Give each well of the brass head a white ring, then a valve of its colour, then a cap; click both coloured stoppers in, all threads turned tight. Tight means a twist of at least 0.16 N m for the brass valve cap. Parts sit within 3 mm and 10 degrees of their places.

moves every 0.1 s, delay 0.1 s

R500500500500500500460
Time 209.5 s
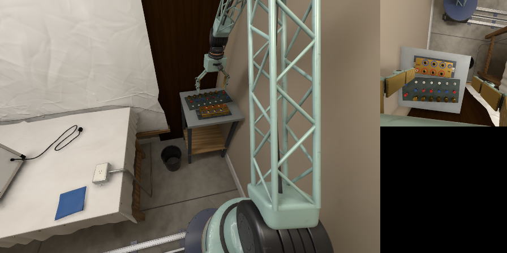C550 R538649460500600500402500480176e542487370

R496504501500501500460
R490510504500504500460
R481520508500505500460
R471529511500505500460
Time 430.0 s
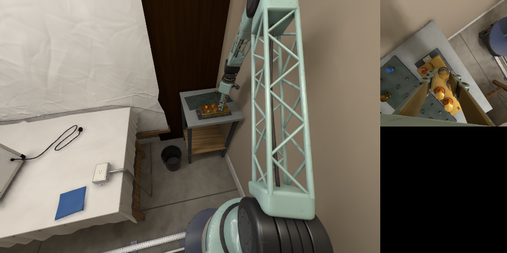C550 R566692465500600500448500415038e560516392

R499500500500507500500
R500500500500523500500
R500500500500536500500
R500500500500541500500
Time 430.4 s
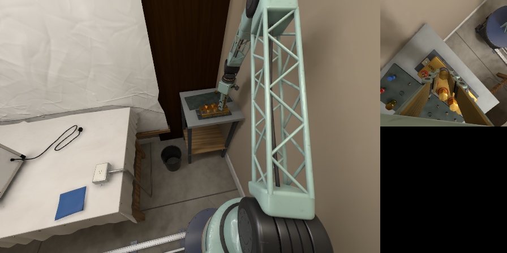C550 R567692465500600500425500434028e560515392

R499500500500541500500
R499500500500541500490
R500500500500541500500
R500500500500541500500
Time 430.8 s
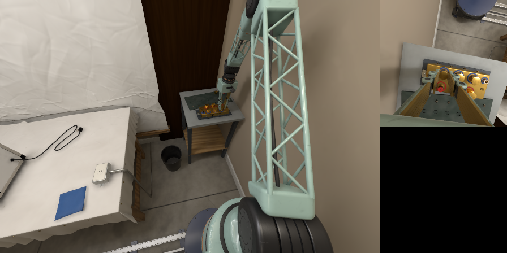C550 R567692465500600500400500491028e560516392

R500500500500541500500
R499500500500541500500
R499500500500540500500
R499500500500541500500
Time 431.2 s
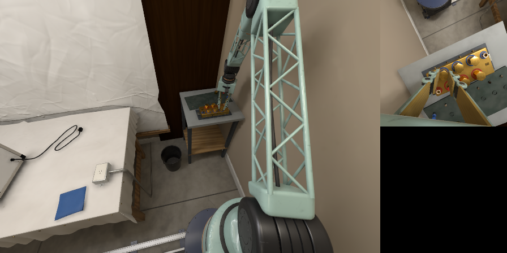C550 R566692465500600500413500550028e560516392

R500500500500541500500
R500500500500541500500
R499500500500541500500
R499500500500541500500
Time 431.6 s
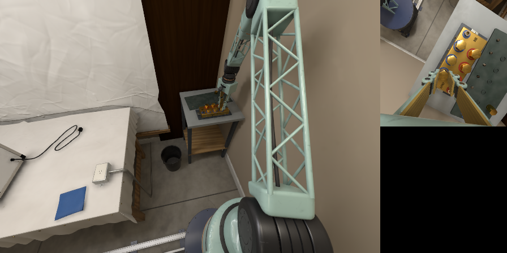C550 R567693465500600500459500591028e560516392

R499500500500540500500
R499500500500541500500
R499500500500541500500
R499500500500541500500
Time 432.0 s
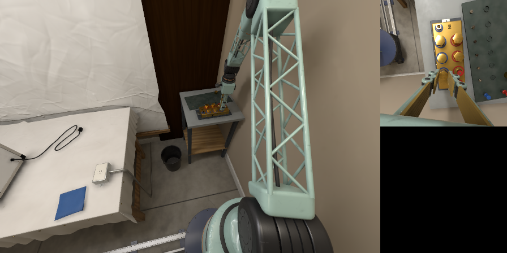C550 R567693465500600500520500598028e560516392

R499500500500541500500
R499500500500541500500
R499500500500541500500
R499500500500541500500
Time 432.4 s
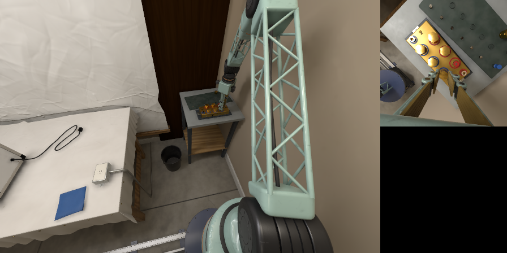C550 R567693465500600500573500568028e560516392

R499500500500541500500
R499500500500540500500
R499500500500534500500
R499500500500519500500
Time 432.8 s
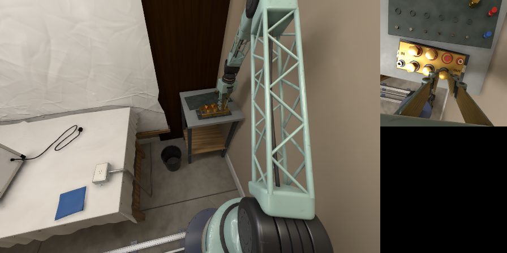C550 R567693465500600500599500517028e560516392

hold
hold
R499500500500498500510
R499500500500494500500
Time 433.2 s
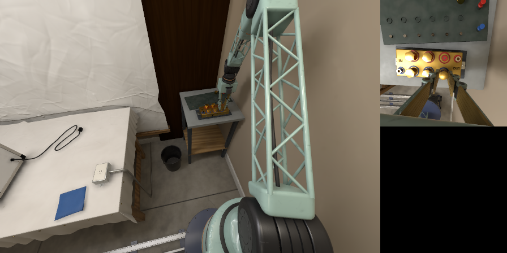C550 R567693465500600500599500512028e560516392

R499500500500480500500
R500500500500466500500
R501500500500460500500
R500500500500459500500
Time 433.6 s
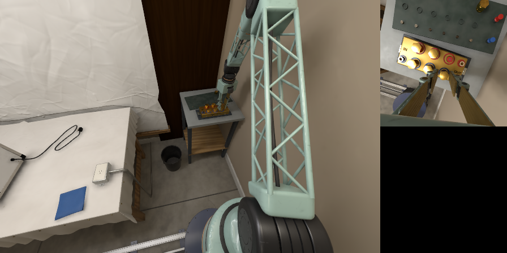C550 R566693465500600500585500553038e560516392

R500500500500460500500
R500500500500460500500
R500500500500460500500
R500500500500460500500
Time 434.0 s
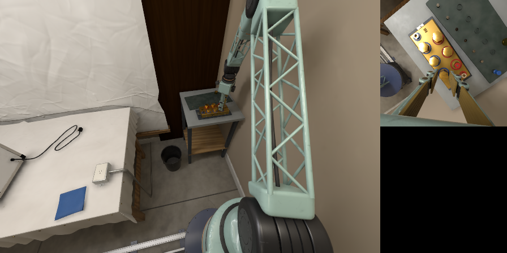C550 R566693465500600500539500592038e560516392

R500500500500460500500
R500500500500460500500
R500500500500459500500
R500500500500460500500
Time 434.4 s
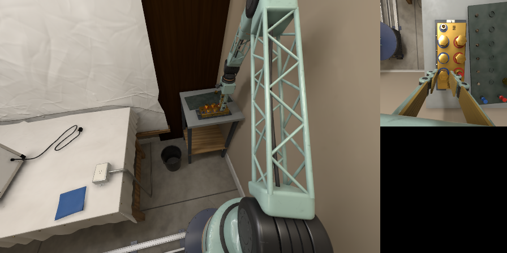C550 R566693465500600500479500598038e560516392

R500500500500460500500
R500500500500460500500
R500500500500460500500
R500500500500459500500
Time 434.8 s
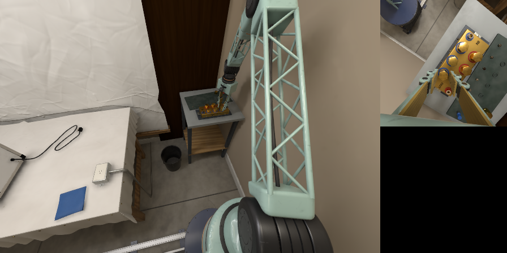C550 R566693465500600500427500568038e560516392

R500500500500460500500
R500500500500460500500
R500500500500460500500
R500500500500460500500
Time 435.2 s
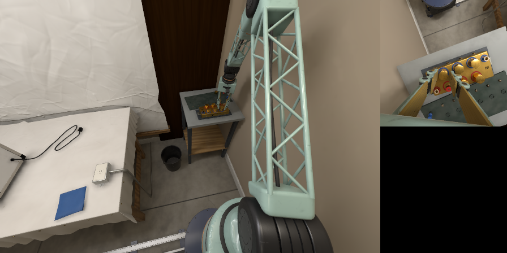C550 R566693465500600500401500514038e560516392

R500500500500460500500
R500500500500460500500
R500500500500459500500
R500500500500459499500
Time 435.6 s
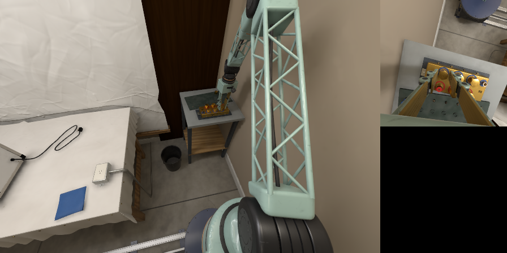C550 R566693465500600500411500454038e560516392

R500500500500460499500
R500500500500460500500
R500500500500460500500
R500500500500460500500
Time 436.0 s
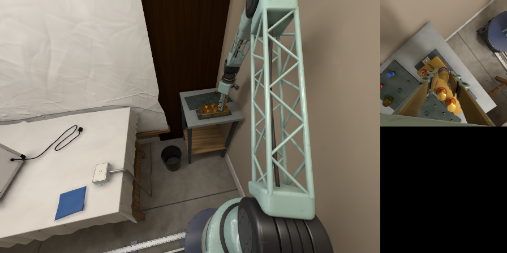C550 R566693465500600500454500411038e560516392

R500500500500460500500
R500500500500460500500
R500500500500460500500
R500500500500460500500
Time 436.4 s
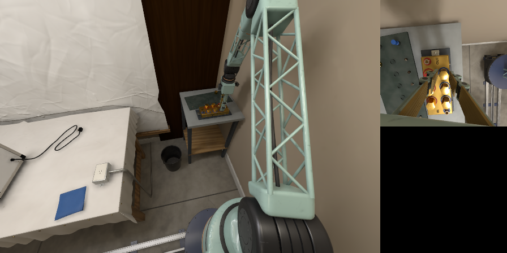C550 R566693465500600500513500401038e560516392

R500500500500460500500
R500500500500464500484
R500500500500478500500
R500500500500497500500
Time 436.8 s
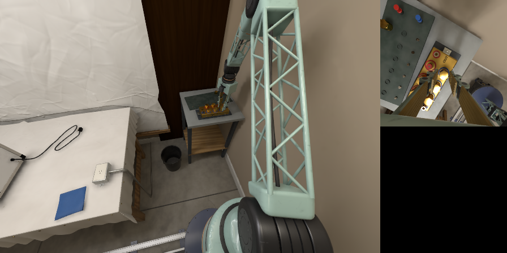C550 R566693465500600500559500419036e560516392

R500500500500519500500
R500500500500534500500
R500500500500541500500
R500500500500541500500
